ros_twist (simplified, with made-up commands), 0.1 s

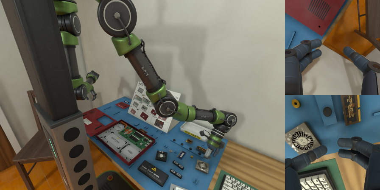R 401 -547 36, 4 -1 -100, 98 -17 4, 18, tips 0 -18 129, 12 17 131, -12 17 131. L 265 488 108, 0 0 -100, -50 87 0, 42, tips 0 30 146, 12 -29 146, -12 -29 147. Base. Camera -245 -623 652, 68 61 -41, 67 -74 0

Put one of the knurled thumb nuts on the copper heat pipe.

right_twist: {linear: {x: 0.081, y: -0.026, z: -0.003}, angular: {x: 0.03, y: 0.00, z: -1.30}}
right_gripper: {position: 0.018}
right_thumb: {thumb_x: 0.000, thumb_y: 0.000, thumb_z: 0.000}
right_index: {index_x: 0.000, index_y: 0.000, index_z: 0.000}
right_middle: {middle_x: 0.000, middle_y: 0.000, middle_z: 0.000}
left_twist: {linear: {x: 0.000, y: -0.004, z: 0.002}, angular: {x: 0.00, y: 0.00, z: 0.00}}
left_gripper: {position: 0.042}
left_thumb: {thumb_x: 0.000, thumb_y: 0.000, thumb_z: 0.000}
left_index: {index_x: 0.000, index_y: 0.000, index_z: 0.000}
left_middle: {middle_x: 0.000, middle_y: 0.000, middle_z: 0.000}
cmd_vel: {linear: {x: 0.000, y: 0.000}, angular: {z: 0.00}}
